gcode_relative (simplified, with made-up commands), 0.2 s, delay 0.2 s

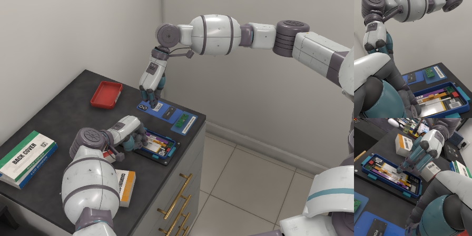R 750 -188 952, 0 2 -100, 12 99 2, 0, tips 21 50 154, 26 67 156, 8 56 79. L 695 -27 928, -25 -39 -89, -11 92 -37, 0, tips 29 -54 100, 27 -53 151, 9 -54 93. Base. Camera 218 628 1911, 32 -60 -73, -88 -47 0

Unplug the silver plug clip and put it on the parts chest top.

T1 G91 G1 X17.7 Y-0.4 Z-9.2 A0.0 B0.0 C0.0 S0.5
T1 M100 (index) -0.2 -1.2 -0.3
